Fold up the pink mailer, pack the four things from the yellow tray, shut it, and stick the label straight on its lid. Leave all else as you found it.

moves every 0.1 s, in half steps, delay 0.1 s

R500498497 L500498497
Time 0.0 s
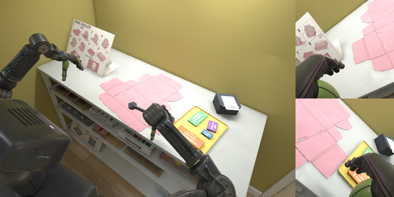C541 R525656376500600500551500586096t515488623i521606624m504606625r487607622l472604602e562636303 L414634444500600500451500413096t515512623i521394624m504394625r487393622l472396602e349632395

R500494497 L500494497
R500484497e500486500 L500484497e500486500
R500470497e500472500 L500470497e500472500
R500458497e500462500 L500456497e501462502
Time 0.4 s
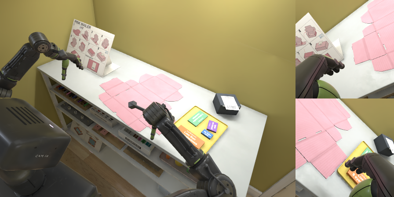C541 R525654376500600500550500586096t515488623i521606624m504606625r487607622l472604602e562635303 L414632444500600500451500413096t515512623i521394624m504394625r487393622l472396602e349631395

R500450497e498454501 L500448497e504456502
R500446497e500450503 L500446497e501450502
R500448497e498454501 L500448497e503454500
R500450497e498454501 L500450497e503454500
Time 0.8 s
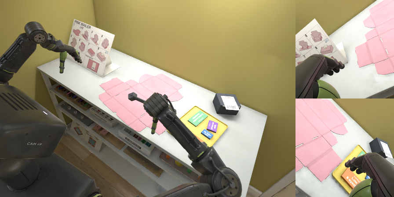C541 R525643376500600500551500586096t515488623i521606624m504606625r487607622l472604602e562626303 L414621444500600500451500413096t515512623i521394624m504394625r487393622l472396602e350622395

R500454497e500456500 L500452497e500456500
R500458497e500458500 L500456497e500456500
R500460497e500460500 L500456497e500458500
R500460497e500460500 L500458497e500460500
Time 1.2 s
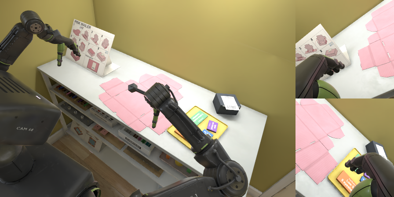C541 R525634376500600500550500586096t515488623i521606624m504606625r487607622l472604602e561616303 L414612444500600500451500413096t515512623i521394624m504394625r487393622l472396602e350612395

R500458497e500460500 L500458497e501462502
R500456497e500458500 L502456496e501460502
R500456497e500456500 L502454496e500456500
R500464497e500462500 L500462497e497460500
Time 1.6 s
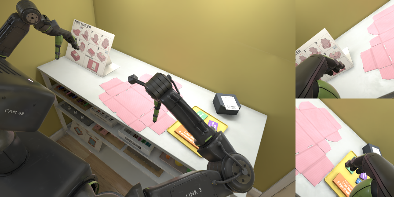C541 R525625376500600500551500586096t515488623i521606624m504606625r487607622l472604602e561607303 L414602444500600500451500413096t515512623i521394624m504394625r487393622l472396602e350603395

R500474497e502472496 L500474497e495470496
hold
hold
L499498496
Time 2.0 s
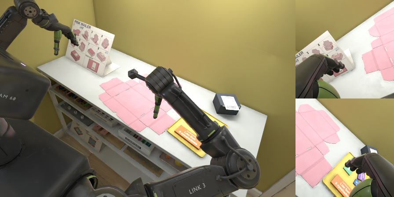C541 R525621376500600500550500586096t515488623i521606624m504606625r487607622l472604602e562601303 L414599444500600500451500413096t515512623i521394624m504394625r487393622l472396602e349597395

hold
hold
B500501500
B501507498
B503518494
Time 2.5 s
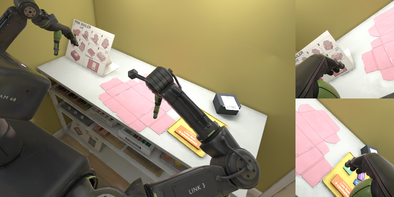C541 R525621376500600500551500586096t515488623i521606624m504606625r487607622l472604602e562601303 L414599444500600500451500413096t515512623i521394624m504394625r487393622l472396602e349597395

B505531490
B507542487
B508550484
B509554483
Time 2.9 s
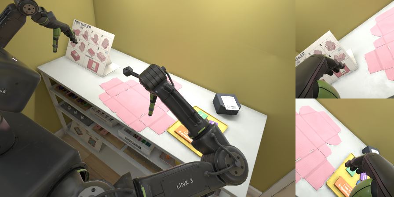C541 R519621380500600500553500585096t515488623i521606624m504606625r487607622l472604602e552601307 L410598451500600500449500414096t515512623i521394624m504394625r487393622l472396602e342597404

B509556482
B508554482
B508550483
B507542486
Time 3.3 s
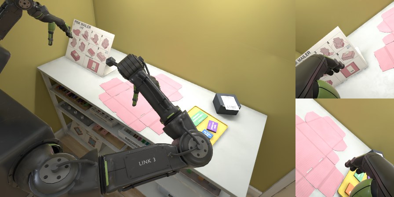C541 R504621392500600500557500582096t515488623i521606624m504606625r487607622l472604602e535601316 L398599468500600500444500417096t515512623i521394624m504394625r487393622l472396602e330597424

B505534490
B503522493
B501509497
hold
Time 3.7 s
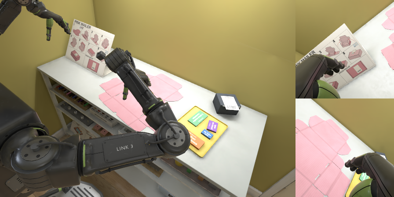C541 R495621399501600499560500580096t515488623i521606624m504606625r487607622l472604602e524601321 L392599479500600500441500419096t515512623i521394624m504394625r487393622l472396602e323597437

hold
hold
hold
hold
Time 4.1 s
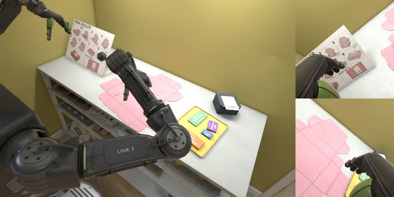C541 R497621398500600500560500580096t515488623i521606624m504606625r487607622l472604602e524601321 L394598478500600500441500419096t515512623i521394624m504394625r487393622l472396602e323597437

hold
hold
hold
hold
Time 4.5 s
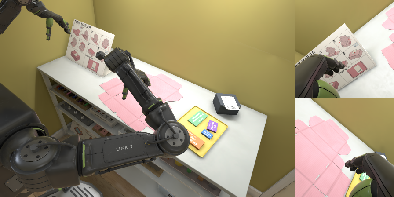C541 R495621399500600500560500580096t515488623i521606624m504606625r487607622l472604602e524601322 L392599479500600500441500419096t515512623i521394624m504394625r487393622l472396602e323597437

Lt514491502i501494498m500497500
Lt545464498i502482491m500486497r499494498l499499499
Lt558435481i504473484m500477494r498484493l497496498
Lt539416461i504471477m500466485r496470483l493489492
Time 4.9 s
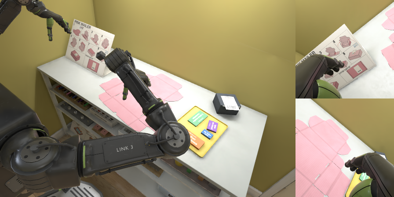C541 R496621399500600500560500580096t515488623i521606624m504606625r487607622l472604602e524601322 L393599479500600500441500419096t535500625i522388622m504388625r487392621l472396602e323597437

Lt500421454i503482484m500473484l490481483
Lt480448468i502492492m500480485r497481485l492487488
Lt480475484i501495495m501490490r499491491
Lt490492496r499495494l498498497
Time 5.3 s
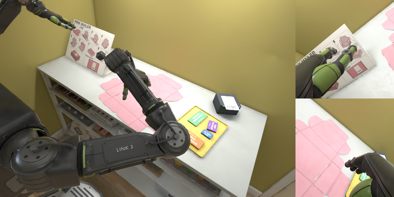C541 R496621399500600500560500580096t515488623i521606624m504606625r487607622l472604602e524601322 L393599479500600500441500419034t567404578i526360600m504352607r483360603l463380590e323597437

Lt495498501l499498497
Rt515509502i501506498m500502500
Rt545536498i502518491m500514497r499507498l499501499 Lt498500500i500500499
Rt558565481i504527484m500523494r498516493l497504498
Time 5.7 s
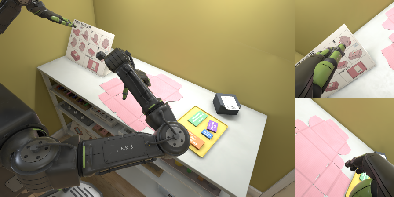C541 R496621399500600500560500580096t519490624i521607624m504607625r487607622l472604602e524601322 L393599479500600500441500419030t556397575i527357597m505347602r482355597l461380589e323597437

Rt539584461i504530477m500534485r496530483l493511492
Rt500579454i503518484m501528484l490519483
Rt479552469m501520485r497519485l492513488
Ri501504495m500510490r499508492
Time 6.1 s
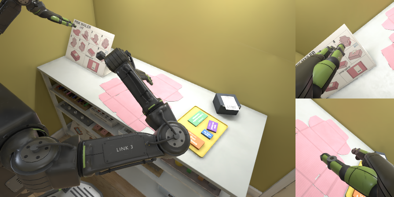C541 R496621399500600500560500580047t577579588i526639602m504643612r484635607l465615595e524601322 L393599479500600500441500419030t555396574i527357596m505347602r482355597l461380589e323597437

Rm500505495r499505494l498502497
Rt495502500l499502497
R500500500
R504504507504500502500
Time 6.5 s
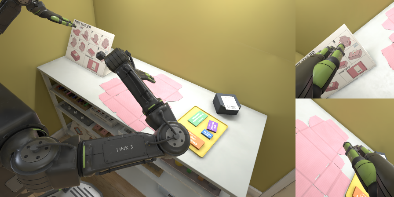C541 R496621399500600500560500580030t557603575i527643597m504654602r482644598l461620589e524601322 L393599479500600500441500419030t555396574i527357596m505347602r482355597l461380589e323597437

R507510520507498502500e498528504
R514516530510498502500e494544511
R519524539512500505500e491556511
R528532543515502505500e487564509
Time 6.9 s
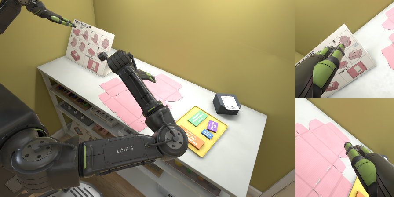C541 R497623403499600504559497581030t555604575i527643597m504654602r482645597l461620589e523606323 L393599479500600500441500419030t555396574i527357596m505347602r482355597l461380589e323597437

R537544544515504502500e484574503 L500498497
R543554542517506501500e479582500
R551562535516508499500e473586494
R558574526511510498500e469588490
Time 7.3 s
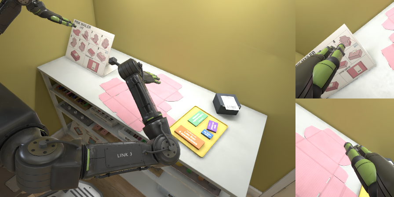C541 R505632413497599515561490578030t555604575i527643597m504654602r482645597l461620589e520621324 L393599479500600500441500419030t555396574i527357596m505347602r482355597l461380588e323597437

R562584515507512496500e465586485
R561590502504514496500e461582481
R559588490502514493500e460574477
R552584483499512493500e462562475
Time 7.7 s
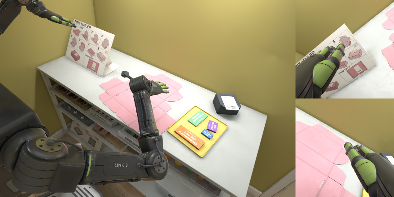C541 R517650418500598520567485572030t555604575i527643597m504654602r482645597l461620589e512639321 L393599479500600500441500419030t555396574i527357596m505347602r482355597l461379588e323597437

R544578477496510493500e466552477
R534564478496508493500e473540482
R524544481497506494500e479528486
R513524488
